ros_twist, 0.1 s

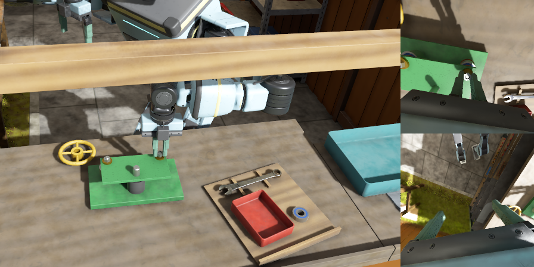R 347 -112 1124, 0 0 -100, 0 100 0, 110. L 441 352 969, 1 0 -100, -75 66 -1, 16. Base. Camera 1189 995 1848, -64 -44 -63, -62 78 10

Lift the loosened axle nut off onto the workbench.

right_twist: {linear: {x: 0.000, y: 0.000, z: 0.000}, angular: {x: 0.00, y: 0.00, z: 0.00}}
right_gripper: {position: 0.110}
left_twist: {linear: {x: 0.000, y: 0.000, z: 0.000}, angular: {x: -0.02, y: 0.02, z: 2.18}}
left_gripper: {position: 0.000}
cmd_vel: {linear: {x: 0.000, y: 0.000}, angular: {z: 0.00}}
